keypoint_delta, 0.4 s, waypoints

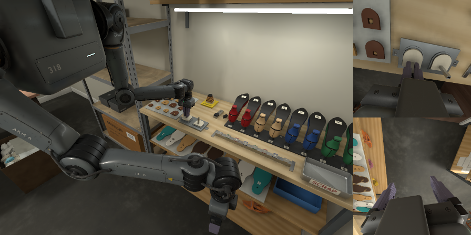R 110 583 262, 0 100 0, -36 0 -93, 94. L 42 638 910, 0 100 0, 80 0 -61, 9. Base. Camera 699, -2 59 81, 100 4 0

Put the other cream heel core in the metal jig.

R500500500 L500509499493501507507501496 B500500500
